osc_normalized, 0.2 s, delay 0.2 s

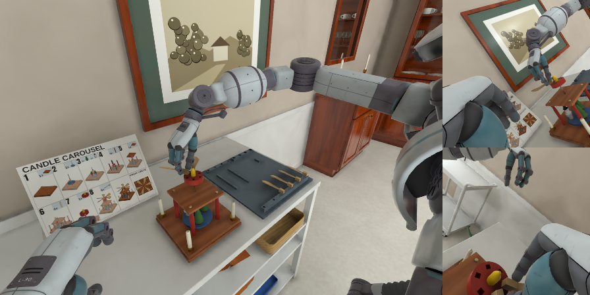R 726 245 253, 1 9 -100, -7 99 9, 7, tips 21 39 153, 24 77 155, 9 54 88. L 560 600 295, 37 -35 -86, -61 60 -51, 62, tips 22 -17 153, 30 -99 154, 6 -99 154. Camera 224 640 664, 56 -68 -47, -77 -63 -2

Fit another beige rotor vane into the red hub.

[0.001, -0.030, 0.000, -0.005, -0.010, -0.207, 0.89, 0.000, 0.000, 0.000, 0.000, 0.000, 0.000, 0.000, 0.000, 0.007, 0.000, 0.000, 0.000, 0.000, 0.000, 0.000, -0.04, 0.000, 0.000, 0.000, 0.000, 0.000, 0.000, 0.000, 0.000, 0.000]
